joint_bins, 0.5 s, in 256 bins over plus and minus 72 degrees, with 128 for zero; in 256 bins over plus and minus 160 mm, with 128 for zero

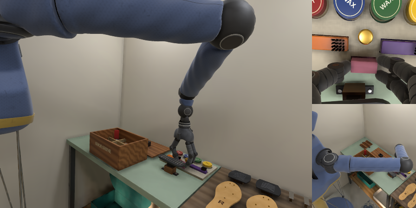R joints 95 55 -120 99 -65 -3 -130, 723 -449 42, 0 -3 -100, -12 -99 3, 44, tips 0 -34 176, 15 33 178, -15 33 178. Torso joints 781. Base. Camera -38 -796 421, 81 57 -11, 58 -81 7

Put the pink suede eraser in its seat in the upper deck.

127 128 128 127 129 127 128 50 128 128 128 128 128 128 128 128 128 128 128 128 128
